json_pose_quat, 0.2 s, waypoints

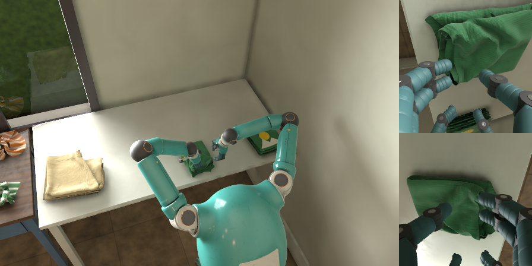R 473 -98 114, 32 13 -94, -95 -2 -32, 32, tips 0 -25 145, 12 24 147, -12 25 147. L 466 13 114, 31 -30 -90, 95 2 32, 32, tips 0 25 146, 12 -24 147, -12 -24 147. Base. Camera -531 457 1608, 59 -27 -76, -37 -93 4
{"right": {"position": [0.473, -0.098, 0.114], "rotation": [0.158, -0.711, 0.682, -0.071], "gripper": 0.032, "thumb": [0.000, -0.025, 0.145], "index": [0.012, 0.024, 0.147], "middle": [-0.012, 0.025, 0.147]}, "left": {"position": [0.466, 0.013, 0.114], "rotation": [0.223, 0.700, 0.679, 0.005], "gripper": 0.032, "thumb": [0.000, 0.025, 0.146], "index": [0.012, -0.024, 0.147], "middle": [-0.012, -0.024, 0.147]}, "base": [0.000, 0.000, 0.000]}

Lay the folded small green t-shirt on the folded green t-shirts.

{"right": {"position": [0.483, -0.104, 0.120], "rotation": [0.120, -0.712, 0.689, -0.067], "index": [0.012, 0.023, 0.147], "middle": [-0.012, 0.024, 0.147]}, "left": {"position": [0.477, 0.002, 0.120], "rotation": [0.202, 0.699, 0.686, -0.020]}}
